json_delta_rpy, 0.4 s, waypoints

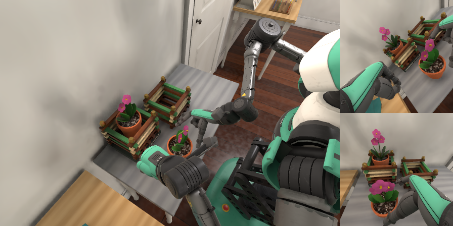R 390 208 960, 14 51 -85, 95 -31 -4, 96, tips 15 -12 123, 24 104 125, 7 107 125, -10 40 66, -22 39 60. L 381 383 1003, 0 0 -100, -99 17 0, 0, tips 12 -39 123, 19 -49 125, 6 -44 68, -10 -41 61, -21 -40 55. Base. Camera 242 513 1514, 37 -49 -79, -80 -60 0

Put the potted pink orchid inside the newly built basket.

{"right": {"position": {"x": 6.8, "y": 29.0, "z": -48.5}, "rotation": {"roll": 0.1, "pitch": 0.0, "yaw": -0.4}, "thumb": {"thumb_x": -0.4, "thumb_y": 0.4, "thumb_z": 0.3}, "index": {"index_x": 0.2, "index_y": 2.1, "index_z": -0.2}, "middle": {"middle_x": -0.1, "middle_y": -0.6, "middle_z": 0.4}, "ring": {"ring_x": -0.1, "ring_y": 0.2, "ring_z": -0.5}, "little": {"little_x": 0.3, "little_y": 0.0, "little_z": 0.0}}, "left": {"position": {"x": 1.0, "y": -0.8, "z": -0.6}, "rotation": {"roll": 0.0, "pitch": 0.2, "yaw": -0.5}, "thumb": {"thumb_x": 1.1, "thumb_y": -3.7, "thumb_z": -0.7}, "index": {"index_x": -0.1, "index_y": -2.6, "index_z": 0.0}, "middle": {"middle_x": 0.0, "middle_y": 0.0, "middle_z": 0.6}, "ring": {"ring_x": -0.1, "ring_y": -0.1, "ring_z": -0.2}, "little": {"little_x": 0.3, "little_y": 0.0, "little_z": -0.1}}, "base": {"forward": 0.0, "left": 0.1, "turn_left": 0.0}}
